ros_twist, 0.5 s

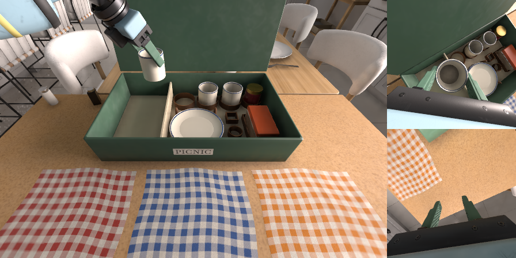R 466 -441 186, 1 0 -100, 96 -27 1, 50. L 682 115 195, 33 -35 -88, -71 -71 1, 65. Base. Head 0 48. Camera 242 0 391, 67 0 -74, 0 -100 0

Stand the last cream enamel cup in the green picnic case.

right_twist: {linear: {x: 0.000, y: 0.000, z: 0.000}, angular: {x: 0.00, y: 0.00, z: 0.00}}
right_gripper: {position: 0.050}
left_twist: {linear: {x: 0.051, y: -0.143, z: -0.043}, angular: {x: 0.01, y: 0.00, z: -0.18}}
left_gripper: {position: 0.055}
cmd_vel: {linear: {x: 0.000, y: 0.000}, angular: {z: 0.000}}
head: {pan: 0.00, tilt: 0.00}
